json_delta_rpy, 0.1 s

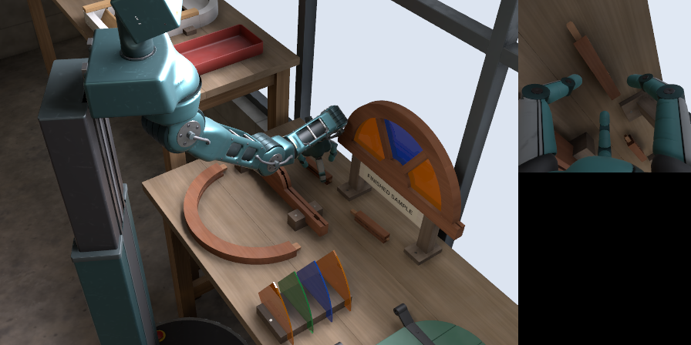R 483 369 56, 21 13 -97, 87 -49 12, 78, tips 0 -47 152, 41 23 152, -41 24 152. Base. Camera 165 -1033 1329, 7 74 -67, 100 -10 -1

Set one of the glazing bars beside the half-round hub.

{"arm": {"position": {"x": 0.7, "y": 1.1, "z": -5.0}, "grip": 0.49, "thumb": {"thumb_x": 0.0, "thumb_y": 5.2, "thumb_z": 0.0}, "index": {"index_x": -4.2, "index_y": -1.8, "index_z": 0.2}, "middle": {"middle_x": 5.3, "middle_y": -3.1, "middle_z": 0.0}}}
